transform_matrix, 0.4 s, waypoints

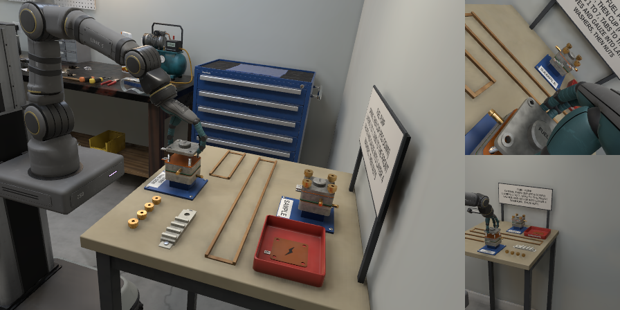R 492 -32 114, 0 0 -100, 100 0 0, 66, tips 13 0 105, 18 78 106, 3 79 105. Base. Camera 788 -735 420, -22 89 -39, 96 28 9
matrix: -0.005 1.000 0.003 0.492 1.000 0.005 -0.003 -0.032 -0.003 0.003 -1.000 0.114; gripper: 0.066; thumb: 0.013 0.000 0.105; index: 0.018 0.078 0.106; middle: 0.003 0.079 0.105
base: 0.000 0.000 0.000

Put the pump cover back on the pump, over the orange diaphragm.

matrix: -0.003 1.000 0.000 0.491 1.000 0.003 -0.006 -0.035 -0.006 0.000 -1.000 0.111; gripper: 0.051; thumb: 0.013 0.012 0.106; index: 0.018 0.072 0.106; middle: 0.003 0.074 0.105
